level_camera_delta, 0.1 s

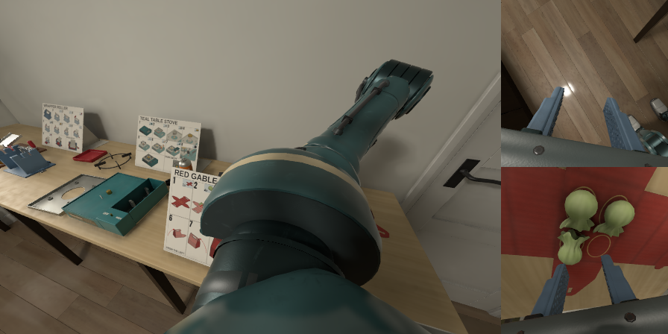R 376 526 456, 41 91 -1, 11 -3 99, 41. L -483 468 -213, -30 92 26, 87 15 47, 50. Base. Head -74 35. Camera 587, 0 58 81, 100 0 0

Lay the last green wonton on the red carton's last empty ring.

R473496530503482504500 L500500500 B500500500
